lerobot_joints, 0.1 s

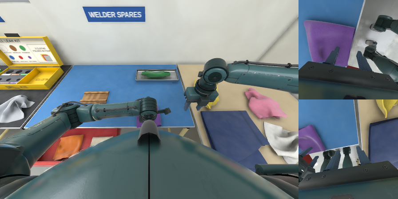R joints 88 56 -97 124 84 -84 66, 369 -205 937, 0 0 -100, 3 -100 0, 50. L joints 51 17 -83 111 46 -97 -2, 336 1 825, 13 -1 -99, -99 0 -13, 55. Torso joints 414. Base. Head 0 52. Camera 105 0 1335, 62 0 -78, 0 -100 0
{"right_j1.pos": 88.0, "right_j2.pos": 56.1, "right_j3.pos": -96.7, "right_j4.pos": 124.0, "right_j5.pos": 84.2, "right_j6.pos": -83.5, "right_j7.pos": 66.4, "right_grip.pos": 46, "left_j1.pos": 51.4, "left_j2.pos": 17.0, "left_j3.pos": -83.0, "left_j4.pos": 111.0, "left_j5.pos": 46.0, "left_j6.pos": -97.2, "left_j7.pos": -1.8, "left_grip.pos": 50, "t1.pos": 413.9, "forward.pos": 0.0, "left.pos": 0.0, "turn_left.pos": 0.0, "pan.pos": -0.1, "tilt.pos": 51.7}

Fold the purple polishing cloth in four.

{"right_j1.pos": 88.0, "right_j2.pos": 55.9, "right_j3.pos": -96.7, "right_j4.pos": 123.9, "right_j5.pos": 84.2, "right_j6.pos": -83.6, "right_j7.pos": 66.6, "right_grip.pos": 46, "left_j1.pos": 51.2, "left_j2.pos": 17.2, "left_j3.pos": -83.1, "left_j4.pos": 110.9, "left_j5.pos": 45.6, "left_j6.pos": -96.7, "left_j7.pos": -2.0, "left_grip.pos": 50, "t1.pos": 413.9, "forward.pos": 0.1, "left.pos": 0.0, "turn_left.pos": 0.0, "pan.pos": 0.0, "tilt.pos": 51.6}
